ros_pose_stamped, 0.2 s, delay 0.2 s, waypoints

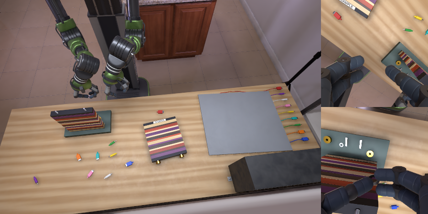R 557 -48 1119, 0 -1 -100, -30 95 -1, 2, tips 0 -10 129, 12 9 130, -12 8 130. L 595 126 1208, 0 0 -100, 61 -79 0, 31, tips 0 25 145, 12 -24 147, -12 -23 146. Base. Camera 1074 296 1923, -47 3 -88, 7 100 0
right_pose: {position: {x: 0.5572, y: -0.0483, z: 1.1185}, orientation: {x: -0.151, y: 0.989, z: -0.007, w: 0.001}}
right_gripper: {position: 0.0018}
right_thumb: {thumb_x: 0.0000, thumb_y: -0.0104, thumb_z: 0.1291}
right_index: {index_x: 0.0115, index_y: 0.0086, index_z: 0.1304}
right_middle: {middle_x: -0.0115, middle_y: 0.0085, middle_z: 0.1305}
left_pose: {position: {x: 0.5951, y: 0.1259, z: 1.2081}, orientation: {x: 0.947, y: 0.323, z: 0.000, w: 0.000}}
left_gripper: {position: 0.0310}
left_thumb: {thumb_x: 0.0000, thumb_y: 0.0248, thumb_z: 0.1455}
left_index: {index_x: 0.0115, index_y: -0.0235, index_z: 0.1466}
left_middle: {middle_x: -0.0115, middle_y: -0.0232, middle_z: 0.1464}
base: {forward: 0.0000, left: 0.0000, turn_left: 0.000}

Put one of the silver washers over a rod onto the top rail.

right_pose: {position: {x: 0.6317, y: -0.0530, z: 1.1553}, orientation: {x: -0.160, y: 0.987, z: -0.007, w: 0.000}}
right_gripper: {position: 0.0002}
right_thumb: {thumb_x: 0.0000, thumb_y: -0.0064, thumb_z: 0.1267}
right_index: {index_x: 0.0115, index_y: 0.0069, index_z: 0.1294}
right_middle: {middle_x: -0.0115, middle_y: 0.0068, middle_z: 0.1294}
left_pose: {position: {x: 0.5951, y: 0.1255, z: 1.2081}, orientation: {x: 0.947, y: 0.320, z: 0.000, w: -0.002}}
left_thumb: {thumb_x: 0.0000, thumb_y: 0.0247, thumb_z: 0.1458}
left_index: {index_x: 0.0115, index_y: -0.0238, index_z: 0.1467}
left_middle: {middle_x: -0.0115, middle_y: -0.0239, middle_z: 0.1466}
base: {forward: 0.0000, left: 0.0001, turn_left: 0.000}
